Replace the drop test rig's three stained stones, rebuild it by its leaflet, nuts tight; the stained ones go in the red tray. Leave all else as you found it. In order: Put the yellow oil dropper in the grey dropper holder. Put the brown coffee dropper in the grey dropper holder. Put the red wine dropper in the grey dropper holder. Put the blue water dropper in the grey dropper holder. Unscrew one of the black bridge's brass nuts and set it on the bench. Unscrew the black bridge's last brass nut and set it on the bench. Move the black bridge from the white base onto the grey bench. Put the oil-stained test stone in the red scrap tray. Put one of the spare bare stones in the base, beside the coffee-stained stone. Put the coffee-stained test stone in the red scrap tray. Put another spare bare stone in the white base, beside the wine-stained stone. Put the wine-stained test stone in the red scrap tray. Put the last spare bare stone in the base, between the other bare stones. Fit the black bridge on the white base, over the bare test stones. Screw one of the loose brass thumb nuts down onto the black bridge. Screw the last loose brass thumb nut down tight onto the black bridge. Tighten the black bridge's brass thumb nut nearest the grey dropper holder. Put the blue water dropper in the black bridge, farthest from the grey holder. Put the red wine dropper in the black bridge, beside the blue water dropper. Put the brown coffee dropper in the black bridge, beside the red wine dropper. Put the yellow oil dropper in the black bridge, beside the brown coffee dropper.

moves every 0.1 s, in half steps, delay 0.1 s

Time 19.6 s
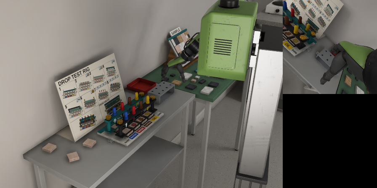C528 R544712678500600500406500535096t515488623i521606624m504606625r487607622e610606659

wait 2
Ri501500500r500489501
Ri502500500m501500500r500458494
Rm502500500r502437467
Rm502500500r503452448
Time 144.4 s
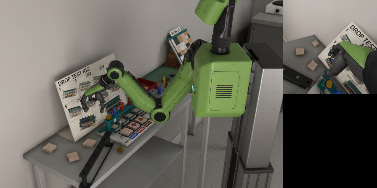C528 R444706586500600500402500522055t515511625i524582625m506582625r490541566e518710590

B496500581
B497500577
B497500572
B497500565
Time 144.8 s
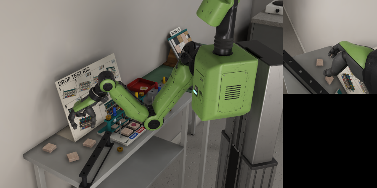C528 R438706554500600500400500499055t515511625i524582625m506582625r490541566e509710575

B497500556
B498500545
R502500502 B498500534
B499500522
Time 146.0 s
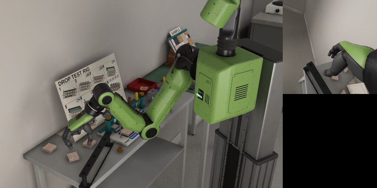C528 R438706525500600500402500479055t515511625i524582625m506582625r490541566e504710560

R444540565498536500500
R438544571498538502500
R434546574498538502500
R432546576498538502500
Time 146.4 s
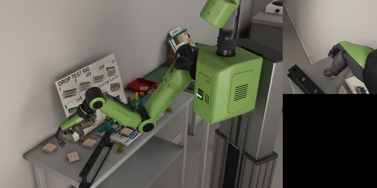C528 R427715538500600499400500504055t515511625i524582625m506582625r490541566e502709570

R431546578498536502500
R431548578498534502500
R429548578498532502500
R429546580498530502500
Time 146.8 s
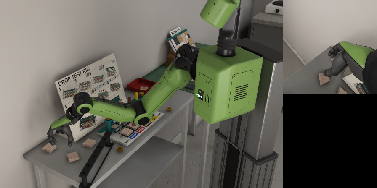C528 R413724553499600497404500529055t515511625i524582625m506582625r490541566e498705579

R431546580500526502500
R433546578500522502500
R440540569498518502500
R451532557498514502500
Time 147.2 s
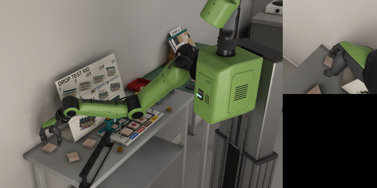C528 R399734569499600497411500546055t515511625i524582625m506582625r490541566e492700583

R472518534
hold
hold
R502498502500500500500
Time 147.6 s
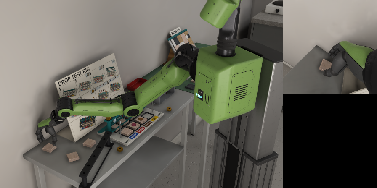C528 R393738574498600496413500550055t515511625i524582625m506582625r490541566e488696583

hold
R500500500
hold
hold
hold
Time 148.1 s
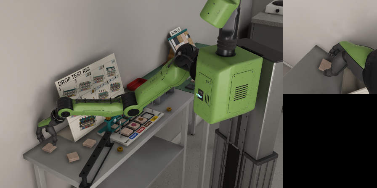C528 R394738575498600496413500550055t515511625i524582625m506582625r490541566e488696583

hold
hold
R498500498
hold
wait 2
